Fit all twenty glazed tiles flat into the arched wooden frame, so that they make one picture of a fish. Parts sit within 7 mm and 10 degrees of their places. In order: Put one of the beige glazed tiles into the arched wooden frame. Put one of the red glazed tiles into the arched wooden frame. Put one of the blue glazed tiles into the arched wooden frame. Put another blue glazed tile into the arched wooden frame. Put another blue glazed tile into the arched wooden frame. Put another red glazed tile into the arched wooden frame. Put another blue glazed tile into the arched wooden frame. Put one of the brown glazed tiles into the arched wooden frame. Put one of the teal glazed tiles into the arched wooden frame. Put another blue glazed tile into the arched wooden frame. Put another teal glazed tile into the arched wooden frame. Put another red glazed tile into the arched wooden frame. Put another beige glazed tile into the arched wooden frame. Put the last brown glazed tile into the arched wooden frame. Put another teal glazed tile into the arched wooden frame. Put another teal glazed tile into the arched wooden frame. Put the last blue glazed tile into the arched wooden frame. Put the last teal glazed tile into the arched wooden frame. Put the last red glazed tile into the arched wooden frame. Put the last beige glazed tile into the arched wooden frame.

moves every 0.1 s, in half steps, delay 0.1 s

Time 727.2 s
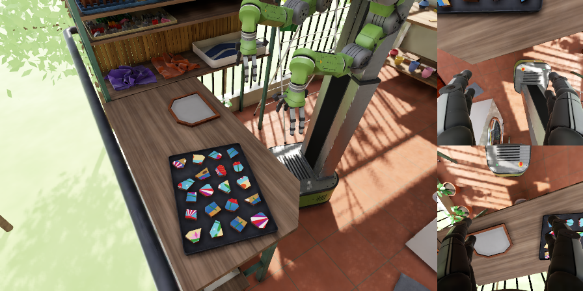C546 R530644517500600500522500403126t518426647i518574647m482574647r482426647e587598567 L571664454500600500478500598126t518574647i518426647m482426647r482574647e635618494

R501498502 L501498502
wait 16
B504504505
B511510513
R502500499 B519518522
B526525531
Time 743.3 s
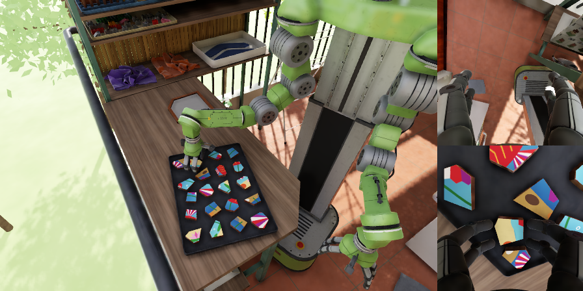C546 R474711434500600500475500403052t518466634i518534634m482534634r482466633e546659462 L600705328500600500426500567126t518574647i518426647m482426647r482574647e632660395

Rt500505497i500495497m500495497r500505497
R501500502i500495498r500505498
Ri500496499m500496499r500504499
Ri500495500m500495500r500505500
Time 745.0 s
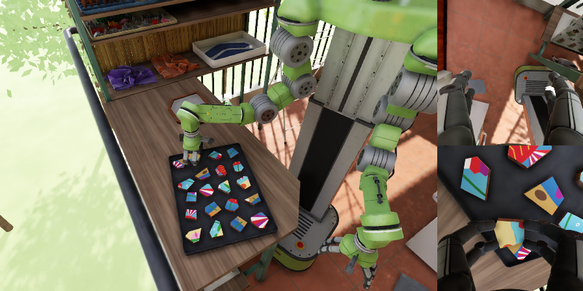C546 R471705442499600500491500400040t519471631i518527630m482529631r482473631e545655463 L600705328500600500426500567126t518574647i518426647m482426647r482574647e632660395

R465492612500434500500
R462496620502428499500
R460496621503426501500
R462498620503426501500
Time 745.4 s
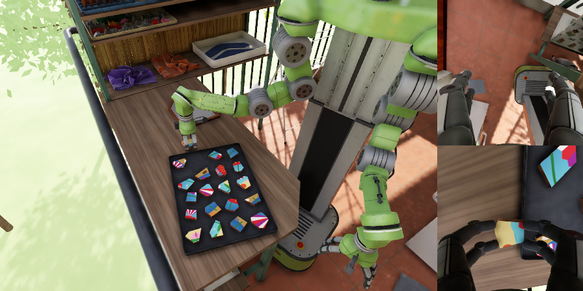C546 R463704465500600499539499408040t519471631i518527631m482528630r482472631e540651468 L600705328500600500426500567126t518574647i518426647m482426647r482574647e632660395

R462498620503426501500
R462496620501426502500
R462496620501426502500
R462498620503426501500e448464544 Le500502500
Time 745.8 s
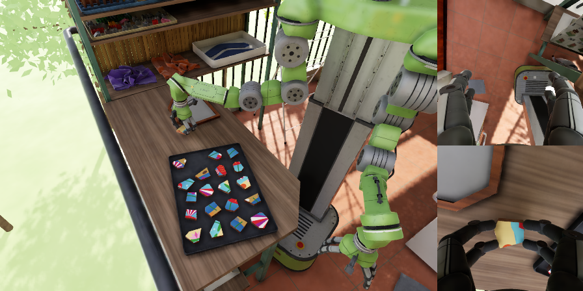C546 R455704490500600499580499440040t519471631i518527631m482528630r482472631e531647475 L600705328500600500426500567126t518574647i518426647m482426647r482574647e632660395

R462498620503426501500e444460549 Le500504500
R462496620501426502500
R463498617501428502500
R465498612502432504500
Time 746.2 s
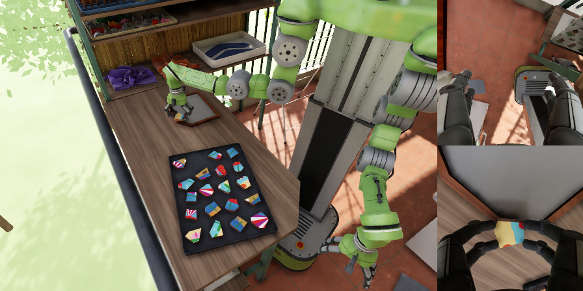C546 R447704514501600499599499487040t519471631i518527631m482528630r482472631e518639486 L600705328500600500426500567126t518574647i518426647m482426647r482574647e632661395

R467500602502438504500e450476557
R472502586504448503500e456484549 Le500496500
R477506570503458501500e463488541 L502500499
R482506549501468502500
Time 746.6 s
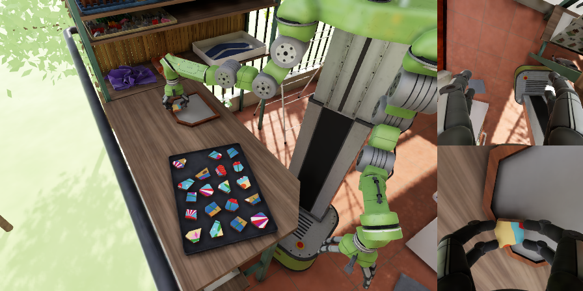C546 R441705532500600500597500525040t519471631i518527631m482528630r482472631e509634497 L600705328500600500426500567126t518574647i518426647m482426647r482574647e632661395

R491508531501478502500i500486494m500486494
R496502518502488504500
R499502507
R501500502501498502500
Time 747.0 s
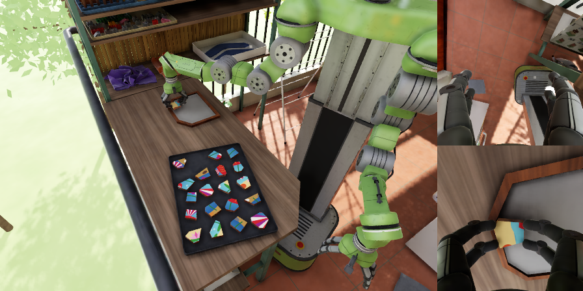C546 R439707537499600500594501535040t519471631i518527631m482528630r482472631e506633500 L600705328500600500426500567126t518574647i518426647m482426647r482574647e632661395

hold
hold
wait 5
R504496498
hold
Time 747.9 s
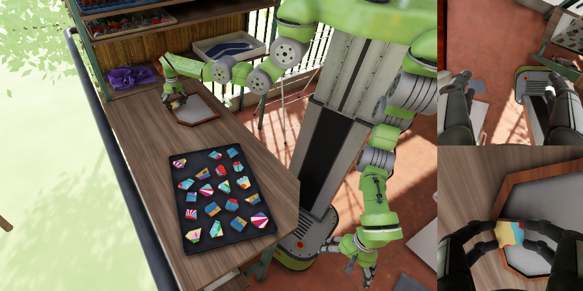C546 R439707537499600500594501535040t519471631i518527631m482528630r482472631e506633500 L600705328500600500426500567126t518574647i518426647m482426647r482574647e632661395

hold
hold
R503500501
R505502502
R505504502
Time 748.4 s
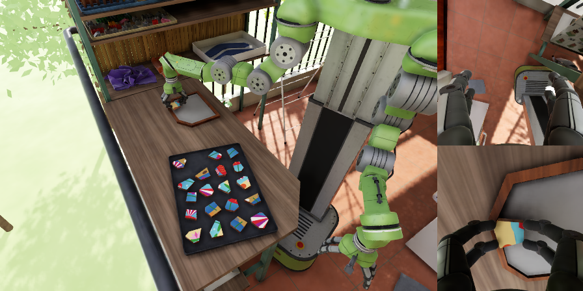C546 R439707537499600500594501535040t519471631i518527631m482528630r482472631e507633500 L600705328500600500426500567126t518574647i518426647m482426647r482574647e632661395

R503504501
R502506499
R502508499
R503510501
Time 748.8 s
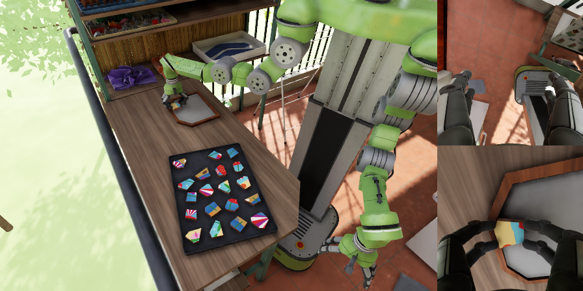C546 R439709537499600500594501535040t519471631i518527631m482528630r482472631e507634500 L600705328500600500426500567126t518574647i518426647m482426647r482574647e632661395

R503508501
R502508499
hold
hold
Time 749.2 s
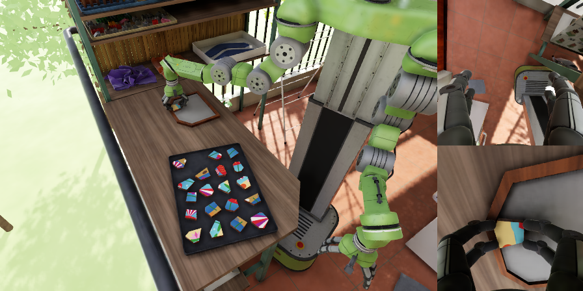C546 R439711537499600500594501535040t519471631i518527631m482528630r482472631e506635500 L600705328500600500426500567126t518574647i518426647m482426647r482574647e632661395

hold
Rt500507497i501489495m501489496r501510496
R503496501499500498500t500503499i500496499m500496499r500504499
R503492501t500499500i500501500m500501500r500499500
R504484498t500498500
R505478493502504499500t500497500i500503500m500503500r500497500
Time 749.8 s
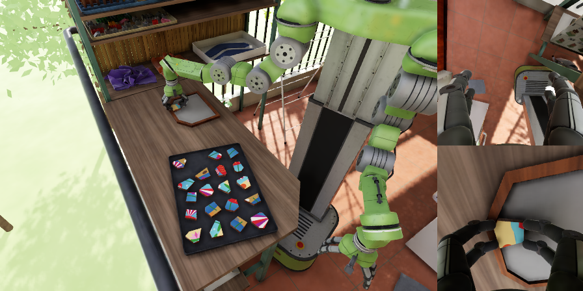C546 R439710537500600500594500535040t519471631i518528631m482528630r482472631e506634500 L600705328500600500426500567126t518574647i518426647m482426647r482574647e632661395

R509474482502508499500e511510486 Le500498500
R518476455500520500500i500503500r500497500
R527482426500532500500
R537488396500544500500m500501500
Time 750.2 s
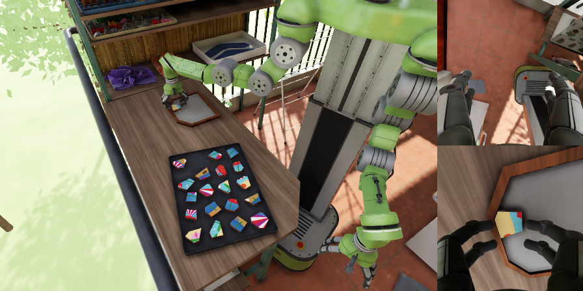C546 R441706533500600500596500529046t519468631i518530631m482531630r482470631e509636497 L600705328500600500426500567126t518574647i518426647m482426647r482574647e632661395

R543494377500552500500
R546498369497556499500t499500499
R546500369497558499500
R546500369499558498500
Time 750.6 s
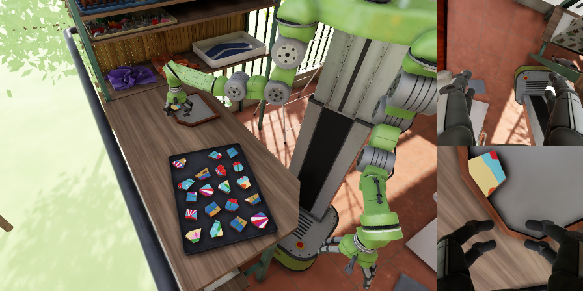C546 R450704506499600501600501490047t518468631i518531631m482531630r482469631e525646480 L600705328500600500426500567126t518574647i518426647m482426647r482574647e632661395

R546500369499558498500
R545500367497558499500
R545500367497558499500
R547500366497558499500
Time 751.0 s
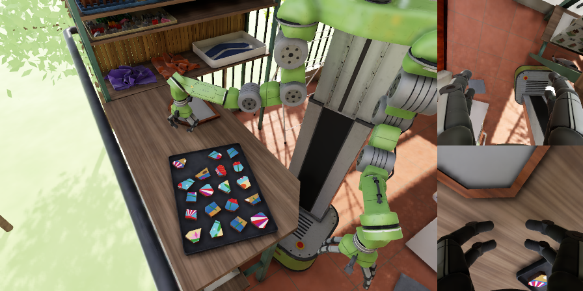C546 R459705480500600501587501451047t518468630i518531631m482531630r482469631e537652470 L600705328500600500426500567126t518574647i518426647m482426647r482574647e632661395

R546500369497558499500
R546500369499558498500
R546500369499558498500
R545500367497558499500
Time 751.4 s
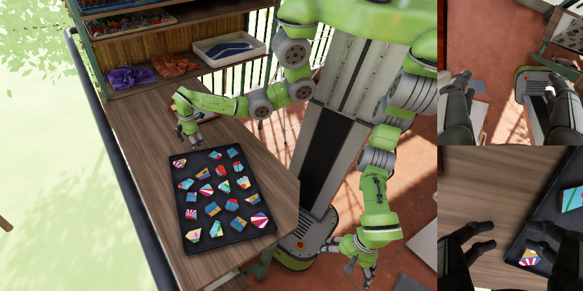C546 R468704454500600501561501421047t518468630i518531631m482531630r482469631e544656464 L600705328500600500426500567126t518574647i518426647m482426647r482574647e632661395

R546500369497558499500
R546500369497556499500e502506472
R545500372497556499500
R541502378497552499500
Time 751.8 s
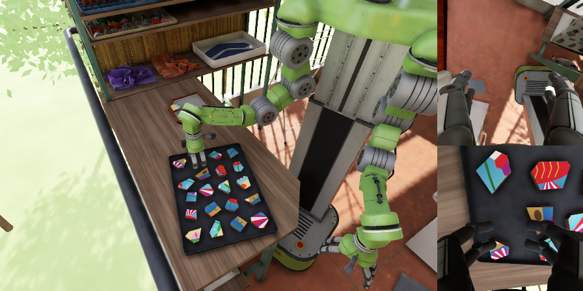C546 R478704427500600501525501403047t518468630i518531631m482531630r482469631e545658459 L600705328500600500426500567126t518574647i518426647m482426647r482574647e632661395

R538504389497548499500
R533506405497542499500
R526506424498534501500
R519508445498524501500
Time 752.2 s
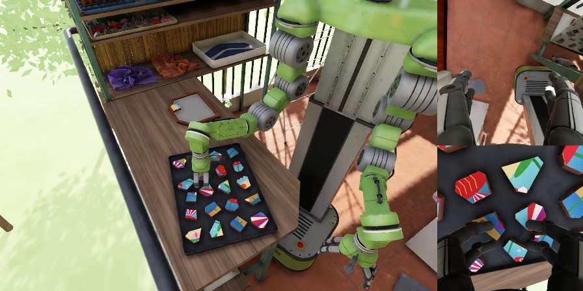C546 R485705406500600501493501400047t518468630i518531631m482531630r482469631e543660452 L600705328500600500426500567126t518574647i518426647m482426647r482574647e632661395

R513508464498516501500
R508506480497510499500
R504504491
hold
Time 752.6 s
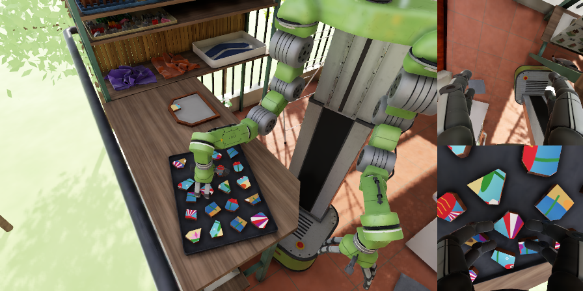C546 R487707399500600501483501402047t518468630i518531631m482531630r482469631e543661450 L600705328500600500426500567126t518574647i518426647m482426647r482574647e632661395

R502500499500500500500
hold
hold
hold
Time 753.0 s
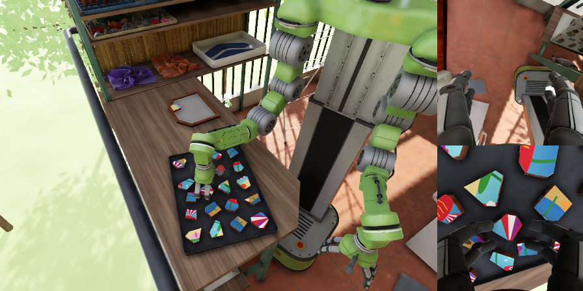C546 R488707399501600500482500402047t518468630i518531631m482531630r482469631e542661450 L600705328500600500426500567126t518574647i518426647m482426647r482574647e632661395

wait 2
R500500504
hold
R499498503
hold
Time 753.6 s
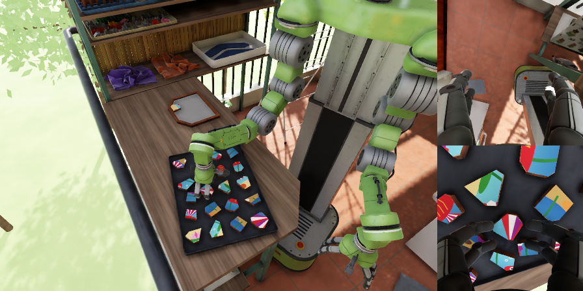C546 R487708399501600500482500402047t518468630i518531631m482531630r482469631e543662450 L600705328500600500426500567126t518574647i518426647m482426647r482574647e632661395

hold
R501506502
R502512504
R502516504498498501500
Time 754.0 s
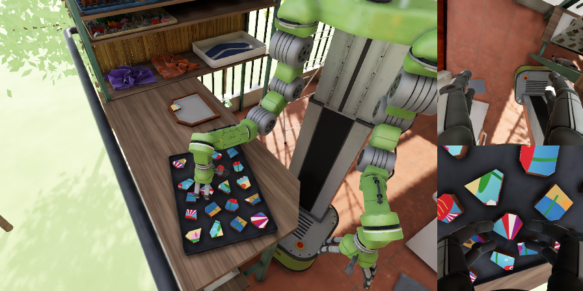C546 R487708399501600500482500402047t518468630i518531631m482531630r482469631e543662450 L600705328500600500426500567126t518574647i518426647m482426647r482574647e632661395

R501518502
R501516502
R501512502501500502500t500502500i500497500m500497500r500502500
Rt500504500i500495500m500495500r500504500
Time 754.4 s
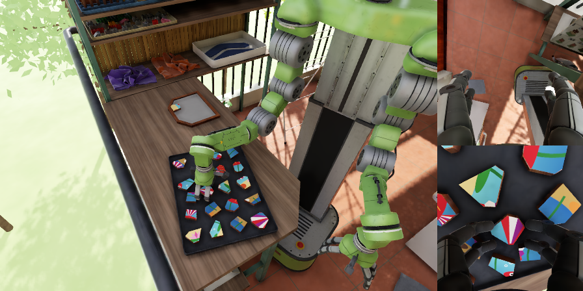C546 R487711399500600500483500401047t518468630i518531631m482531630r482469631e543663450 L600705328500600500426500567126t518574647i518426647m482426647r482574647e632661395

Ri500495500r500505500
Rt500506500i500495500m500495500r500505500
Ri500495500m500495500r500505500
Ri500495500m500495500r500505500
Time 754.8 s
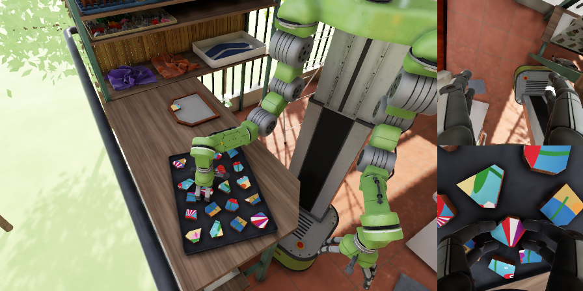C546 R487712399500600500483500401036t518474630i518526631m482526630r482474631e543664451 L600705328500600500426500567126t518574647i518426647m482426647r482574647e632661395

Rt500497500i500500499m500495500r500500499
Rm500495500r500500499
Rm500495500
Rm500495500
